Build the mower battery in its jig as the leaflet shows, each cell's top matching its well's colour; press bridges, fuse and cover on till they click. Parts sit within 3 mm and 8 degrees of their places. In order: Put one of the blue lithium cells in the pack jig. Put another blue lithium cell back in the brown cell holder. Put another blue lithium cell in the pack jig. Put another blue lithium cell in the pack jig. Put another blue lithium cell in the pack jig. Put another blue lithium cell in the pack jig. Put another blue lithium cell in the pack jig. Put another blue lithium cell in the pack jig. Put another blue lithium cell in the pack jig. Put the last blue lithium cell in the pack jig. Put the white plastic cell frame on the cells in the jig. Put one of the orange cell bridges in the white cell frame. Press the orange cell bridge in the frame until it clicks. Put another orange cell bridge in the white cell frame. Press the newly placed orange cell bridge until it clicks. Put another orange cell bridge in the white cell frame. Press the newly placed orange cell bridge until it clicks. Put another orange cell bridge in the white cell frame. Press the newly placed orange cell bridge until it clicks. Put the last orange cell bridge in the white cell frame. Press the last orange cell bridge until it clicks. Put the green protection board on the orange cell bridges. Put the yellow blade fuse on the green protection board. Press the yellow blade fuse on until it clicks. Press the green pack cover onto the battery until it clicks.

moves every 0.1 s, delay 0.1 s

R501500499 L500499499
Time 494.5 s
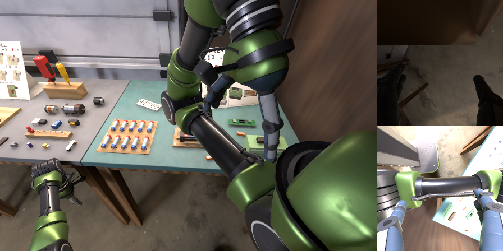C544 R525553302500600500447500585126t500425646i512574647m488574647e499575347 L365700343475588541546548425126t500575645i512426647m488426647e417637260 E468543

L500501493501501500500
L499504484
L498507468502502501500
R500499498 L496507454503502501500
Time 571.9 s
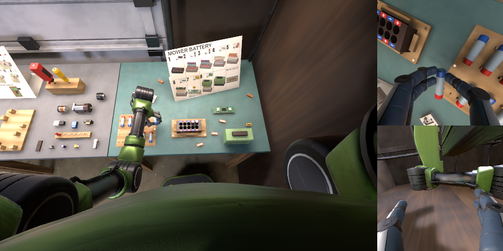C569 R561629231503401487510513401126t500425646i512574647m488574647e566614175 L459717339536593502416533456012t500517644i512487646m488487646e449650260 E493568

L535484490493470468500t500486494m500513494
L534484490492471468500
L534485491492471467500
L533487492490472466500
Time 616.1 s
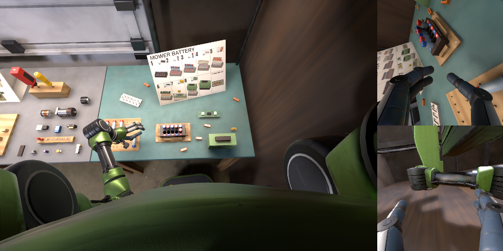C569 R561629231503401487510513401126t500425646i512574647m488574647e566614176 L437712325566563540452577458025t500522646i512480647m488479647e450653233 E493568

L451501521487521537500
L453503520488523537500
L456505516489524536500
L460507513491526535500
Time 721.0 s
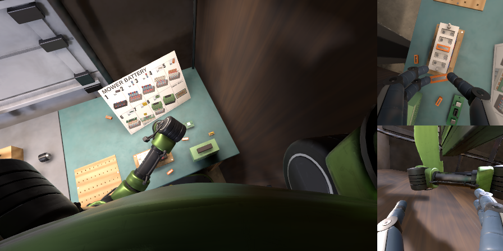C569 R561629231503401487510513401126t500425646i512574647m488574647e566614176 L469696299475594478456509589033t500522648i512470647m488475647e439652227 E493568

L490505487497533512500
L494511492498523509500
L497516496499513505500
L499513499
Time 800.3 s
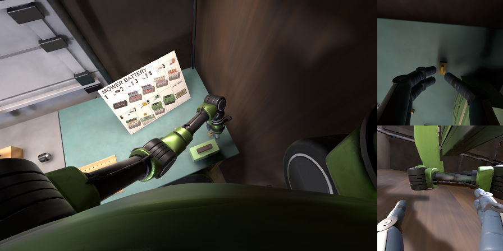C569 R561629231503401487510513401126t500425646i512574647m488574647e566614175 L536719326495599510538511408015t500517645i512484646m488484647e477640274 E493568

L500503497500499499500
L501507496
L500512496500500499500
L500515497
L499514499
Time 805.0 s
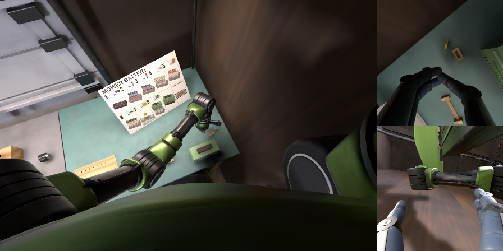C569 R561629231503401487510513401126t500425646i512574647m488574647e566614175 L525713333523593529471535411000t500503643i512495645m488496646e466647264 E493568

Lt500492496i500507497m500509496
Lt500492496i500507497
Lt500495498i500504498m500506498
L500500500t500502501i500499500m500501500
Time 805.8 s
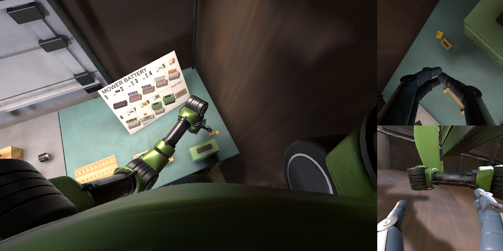C569 R561629231503401487510513401126t500425646i512574647m488574647e566614175 L519712330528592528455538419000t500505644i512495645m488496646e462649259 E493568

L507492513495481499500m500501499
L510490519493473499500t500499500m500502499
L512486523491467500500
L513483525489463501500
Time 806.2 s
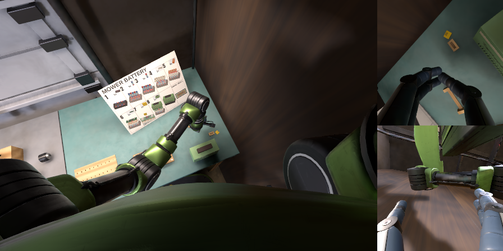C569 R561629231503401487510513401126t500425646i512574647m488574647e566614175 L521710334523593528471535411000t500505644i512495645m488496646e465648263 E493568

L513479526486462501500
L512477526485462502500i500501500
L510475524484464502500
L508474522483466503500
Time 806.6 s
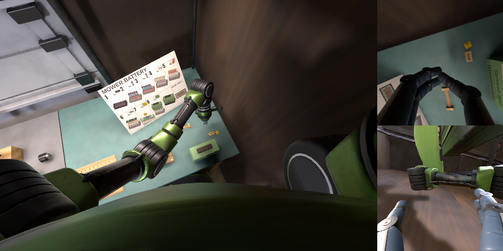C569 R561629231503401487510513401126t500425646i512574647m488574647e566614175 L526704343511597522512521403000t500504644i512495646m488496646e471642275 E493568

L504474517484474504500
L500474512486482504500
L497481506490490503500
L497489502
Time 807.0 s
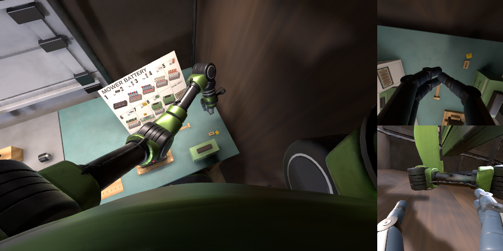C569 R561629231503401488510513401126t500425646i512574647m488574647e566614175 L527695349501600505543504410000t500504644i512495646m488496646e476633287 E493568

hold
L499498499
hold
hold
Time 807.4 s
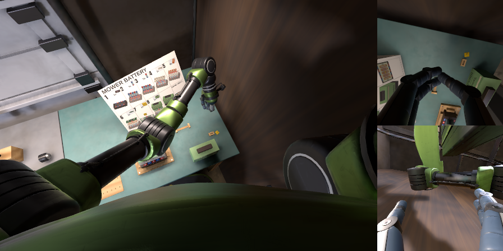C569 R561629231503401487510513401126t500425646i512574647m488574647e566614175 L527692349500600500547500412000t500504644i512495646m488496646e476631290 E493568

B498499500
B490493500
B477485500
L502498496500500500500 B465477500
B459474500
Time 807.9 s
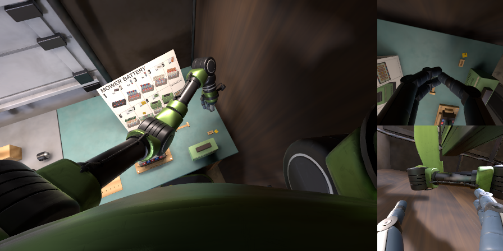C569 R562628230503401488510512401126t500425646i512574647m488574647e568613172 L528693348500600500547500412000t500504644i512495646m488496646e479631287 E493568

B461474500
B470480500
B483489500
hold
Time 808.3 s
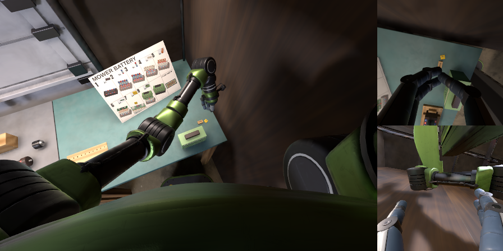C569 R560629232504401487509514401126t500425646i512574647m488574647e563614178 L526692350499600501547501412000t500504644i512495646m488496646e474632293 E493568

hold
hold
hold
hold
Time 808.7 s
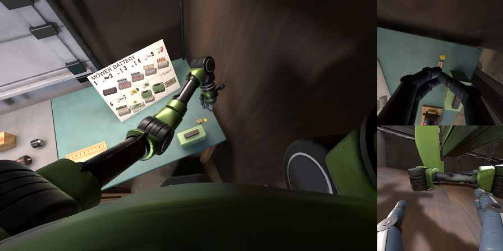C569 R561629231503401488509512401126t500425646i512574647m488574647e566614173 L527693349500600500547499412000t500504644i512495646m488496646e477631288 E493568

hold
hold
hold
hold
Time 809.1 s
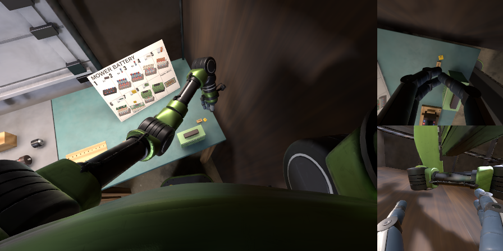C569 R561629231504401487510513401126t500425646i512574647m488574647e565614176 L527692349500600500547500412000t500504644i512495646m488496646e475632291 E493568

hold
L498500500
hold
hold
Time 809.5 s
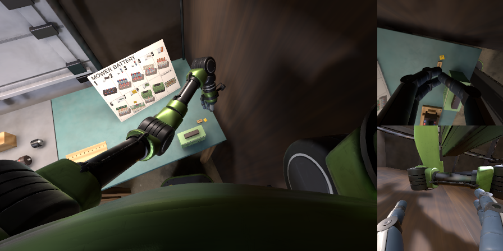C569 R561629231503401488509513401126t500425646i512574647m488574647e566614175 L527693349500600500547500412000t500504644i512495646m488496646e477631289 E493568

R500504498e500504500 L500504498e500504500
R499511499e500511500 L499511499e500512500
R498520500e499520500 L499520500e500520500
R498527500e499527501 L499527500e500525500
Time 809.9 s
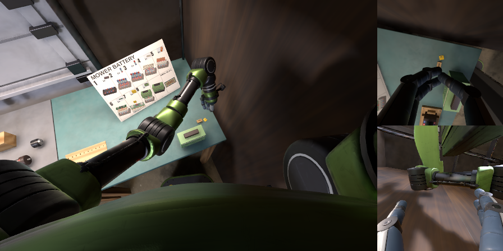C569 R561629231504401487510513401126t500425646i512574647m488574647e566614176 L527693349500600500547500412000t500504644i512495646m488496646e476631290 E493568

R499532499e499531503 L499532500e500526501
R499531499e500529502 L499530499e500526500
R499528499e500527501 L499527499e500526500
R499525499e500526500 L499524499e500526500
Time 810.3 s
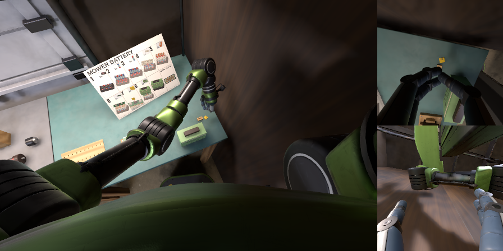C569 R561631231503401488510513401126t500425646i512574647m488574647e566615176 L527694349500600500547500412000t500504644i512495646m488496646e477631290 E493568

R499525499e500526500 L499525499e500526500
R499525499e500526500 L499526500e500526500
R499525499e500526499 L499525500e500526500
R499525499e500526499 L499525500e500527500
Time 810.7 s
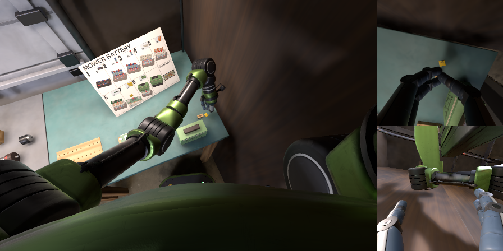C569 R561631231503401488510513401126t500425646i512574647m488574647e566615176 L527694349500600500547500412000t500504644i512495646m488496646e476631290 E493568

R499523499e500524498 L500522499e500527500
R499518499e500520497 L500517499e500525499
L500509499
hold
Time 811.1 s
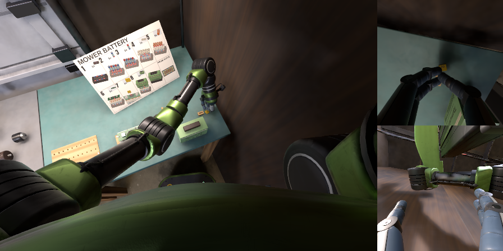C569 R561630231503401487510513401126t500425646i512574647m488574647e566614175 L527693349500600500547500412000t500504644i512495646m488496646e476631290 E493568

hold
hold
Lt500501500i500500501m500501499
Lt500511504i500489504m500490504
Lt500530508i500473506m500468507
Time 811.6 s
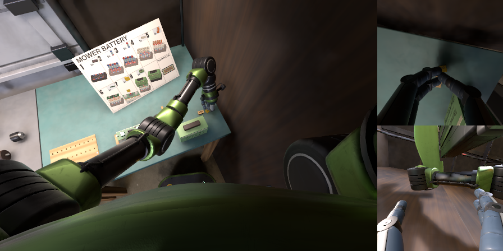C569 R561629231503401487510513401126t500425646i512574647m488574647e566614175 L527692349500600500547500412000t500505644i512494646m488496646e476631290 E493568

Lt500551506i500450504m500449504
Lt500556499i500446499m500444498
Lt500542494i500462496m500463496
Lt500525494i500475494m500475494
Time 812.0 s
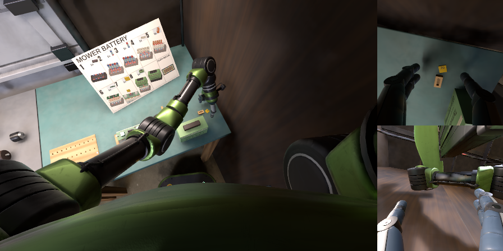C569 R561629231503401487510513401126t500425646i512574647m488574647e566614175 L527692349500600500547500412097t500559651i512444652m488444652e476631290 E493568

Lt500511496i500487496m500487496
hold
Lt500496499i500503499m500502499
Lt500488500i500511500m500511500
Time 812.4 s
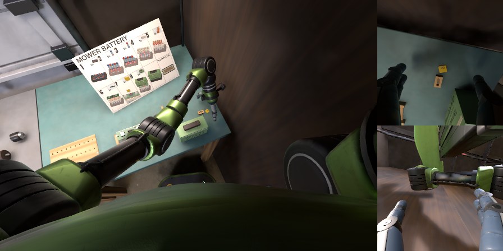C569 R561629231503401487510513401126t500425646i512574647m488574647e566614175 L527692349500600500547500412126t500575646i512427647m488427647e476631290 E493568

Lt500488500i500511500m500511500
Lt500489499i500510499m500510499
Lt500489499i500510499m500510499
Lt500488500i500511500m500511500
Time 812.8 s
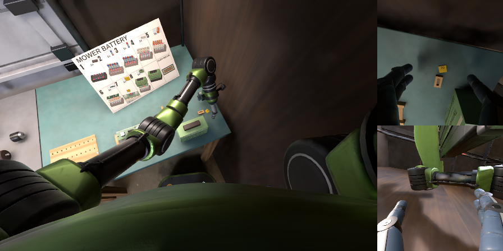C569 R561629231503401487510513401126t500425646i512574647m488574647e566614175 L527692349500600500547500412103t500561645i512441647m488440647e476631290 E493568

Lt500487500i500512500m500512500
Lt500487496i500512498m500512498
Lt500488492i500512494m500512494
Lt500486485i500512488m500513488
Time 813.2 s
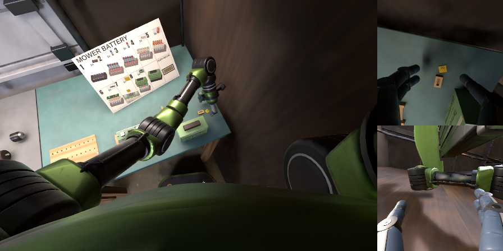C569 R561629231503401487510513401126t500425646i512574647m488574647e566614175 L527692349500600500547500412072t500545643i512455646m488455646e476631290 E493568

Lt500488488i500512486m500512486
Lt500489492i500511490m500511490
Lt500490497i500510495m500510495
Lt500501499i500498500m500498500
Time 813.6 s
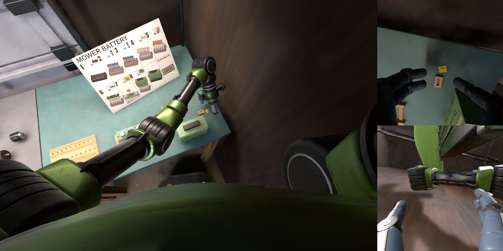C569 R561629231503401487510513401126t500425646i512574647m488574647e566614175 L527692349500600500547500412042t500530630i512470632m488470632e476631290 E493568

Lt500495497i500504498m500504498
Lt500498499i500502499m500502499
Lt500493498i500506498m500506498
Lt500492497i500506498m500506498
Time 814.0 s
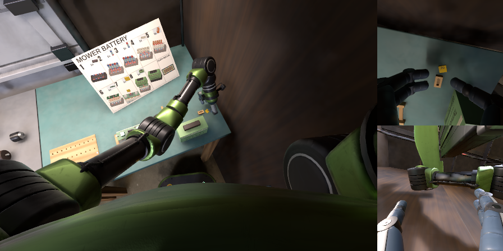C569 R561629231503401487510513401126t500425646i512574647m488574647e566614175 L527692349500600500547500412034t500525628i512474630m488474630e476631290 E493568

Lt500499501i500503500m500503500
Lt500499500i500502500
Lt500504502i500499501
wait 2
Lt500501501
hold
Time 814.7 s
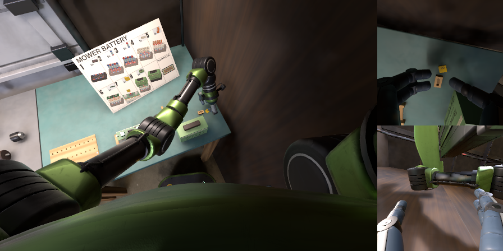C569 R561629231503401487510513401126t500425646i512574647m488574647e566614175 L527692349500600500547500412030t500524629i512477630m488477630e476631290 E493568

hold
L501505499
L504511499500501500500
L506516499
L507517499500501500500
L506516499500501500500
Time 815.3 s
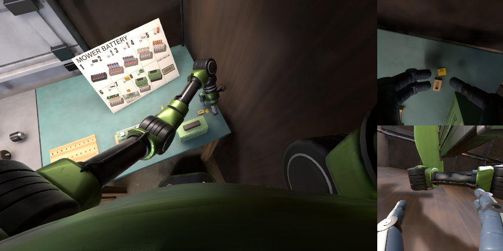C569 R561629231503401487510513401126t500425646i512574647m488574647e566614175 L528695349500600500546500411030t500524629i512477630m488477630e477630291 E493568

L505514499
L503511499
L501509499
L500508499
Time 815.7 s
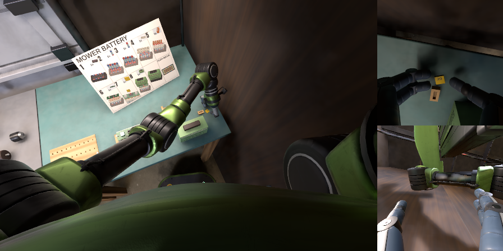C569 R561629231503401488510513401126t500425646i512574647m488574647e566614175 L530701349500600500545500411030t500524629i512477630m488477630e479628292 E493568

L499507499
hold
hold
hold
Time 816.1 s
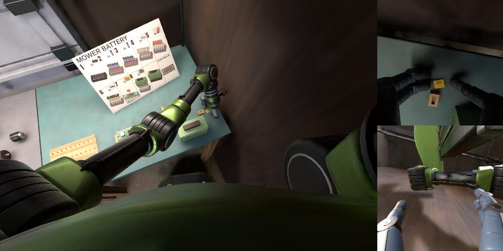C569 R561629231503401487510513401126t500425646i512574647m488574647e566614175 L531703349500600500545500411030t500524629i512477630m488477630e480628293 E493568

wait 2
L499501500t500496501i500504501m500504501
hold
Lt500495500i500505500m500505500
Lt500495500i500505500m500505500
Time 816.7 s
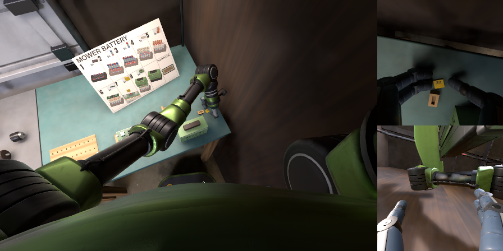C569 R561629231503401487510513401126t500425646i512574647m488574647e566614175 L531703349500600500545500411024t500521629i512480631m488480631e480628293 E493568

Lt500495500i500505500m500505500
Lt500495500i500505500m500505500
Lt500496501i500505500m500505500
Lt500496501i500505500m500505500
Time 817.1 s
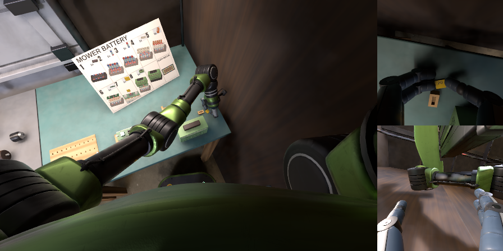C569 R561629231503401487510513401126t500425646i512574647m488574647e566614175 L531703349500600500545500411013t500516629i512485631m488486631e480628293 E493568

Lt500501501i500505500m500501500
Li500505500m500500499
Li500505500
Li500505500
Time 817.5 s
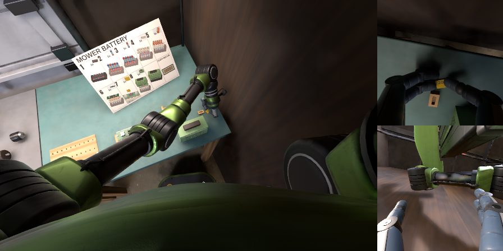C569 R561629231503401487510513401126t500425646i512574647m488574647e566614175 L531703349500600500545500411009t500515629i512491631m488487631e480628293 E493568

L499500499t500499500i500500499m500502499
Lt500497498i500501498m500504498
L499501499
Lt500497499
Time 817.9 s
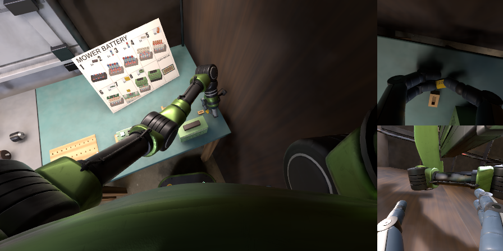C569 R561629231503401487510513401126t500425646i512574647m488574647e566614175 L530703349500600500545500411007t500514628i512493630m488487631e480628293 E493568

hold
hold
hold
L499501499
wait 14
L499499500
L499497500
L499495500
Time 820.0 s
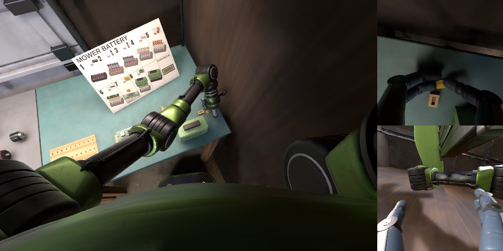C569 R561629231503401487510513401126t500425646i512574647m488574647e566614175 L531703349500600500545500411006t500513628i512494629m488487631e480628293 E493568

L499494499
L499492499
L499491499
L499490499
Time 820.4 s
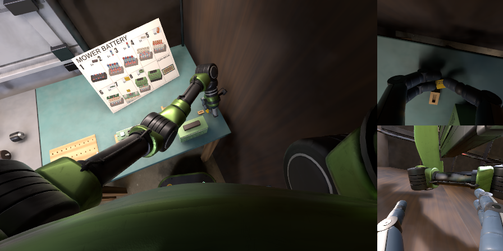C569 R561629231503401487510513401126t500425646i512574647m488574647e566614175 L530701349500600500545500411006t500514629i512494629m488487631e479628292 E493568

L499489499
L499488499
L499488499
hold
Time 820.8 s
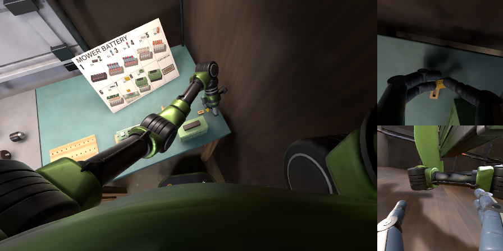C569 R561629231503401487510513401126t500425646i512574647m488574647e566614175 L530698349500600500545500411006t500514629i512494629m488487631e479629291 E493568

hold
hold
L500499500
hold
hold
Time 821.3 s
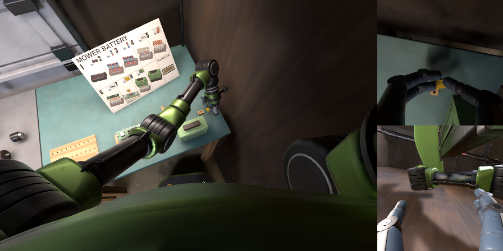C569 R561629231503401487510513401126t500425646i512574647m488574647e566614175 L530696349500600500545500411006t500514629i512494629m488487631e479629291 E493568

hold
L495491498
L491483497501500499500
L488482500505498494500
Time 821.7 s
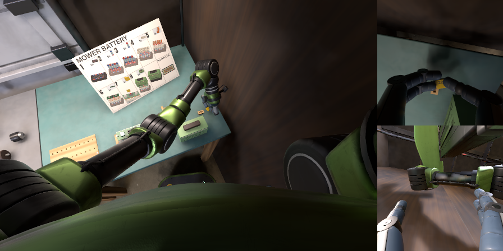C569 R561629231503401487510513401126t500425646i512574647m488574647e566614175 L530695349500600500545500411006t500514629i512494629m488487631e478630291 E493568

L488486504511496487500
L486491509518493480500
L483492512523490474500
L479494513527488471500
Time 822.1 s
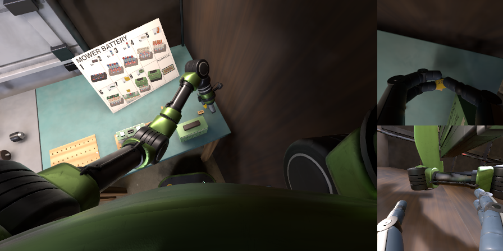C569 R561629231503401487510513401126t500425646i512574647m488574647e566614175 L526690351515598514550505414006t500513629i512494629m488487631e471637283 E493568

L476496513528487470500
L473497512528485470500
L470497510526484469500
L466492505525480470500
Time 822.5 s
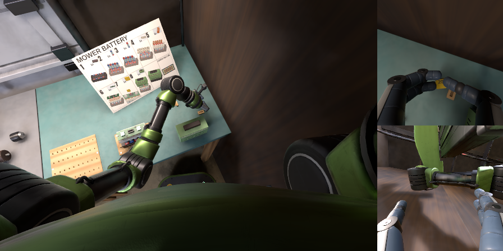C569 R561629231503401487510513401126t500425646i512574647m488574647e566614175 L520688357542578547566510425006t500513629i512494629m488487631e457648265 E493568

L461486498524477472500
L454477488524474477500
L448471478525473482500
L443468470525474489500
